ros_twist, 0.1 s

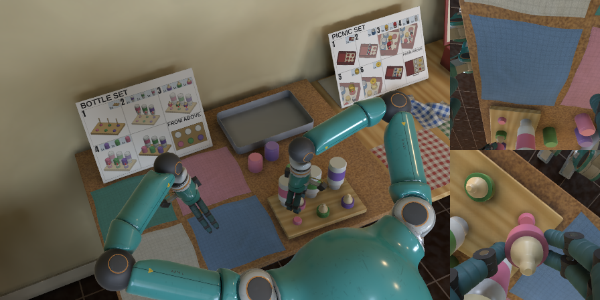R 367 -71 125, 0 -2 -100, -58 82 -1, 33, tips 0 -25 145, 12 26 147, -12 24 146. L 435 218 193, -1 -31 -95, 100 -1 0, 126, tips 0 75 145, 12 -74 147, -12 -74 147. Base. Camera -443 486 1405, 63 -26 -73, -43 -90 -6

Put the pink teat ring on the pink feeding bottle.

right_twist: {linear: {x: 0.001, y: -0.001, z: -0.051}, angular: {x: 0.00, y: 0.00, z: 0.00}}
right_gripper: {position: 0.018}
right_thumb: {thumb_x: 0.000, thumb_y: 0.000, thumb_z: 0.000}
right_index: {index_x: 0.000, index_y: 0.000, index_z: 0.000}
right_middle: {middle_x: 0.000, middle_y: 0.000, middle_z: 0.000}
left_twist: {linear: {x: 0.000, y: 0.000, z: 0.000}, angular: {x: 0.00, y: 0.00, z: 0.00}}
left_gripper: {position: 0.126}
left_thumb: {thumb_x: 0.000, thumb_y: 0.000, thumb_z: 0.000}
left_index: {index_x: 0.000, index_y: 0.000, index_z: 0.000}
left_middle: {middle_x: 0.000, middle_y: 0.000, middle_z: 0.000}
cmd_vel: {linear: {x: 0.000, y: 0.000}, angular: {z: 0.00}}
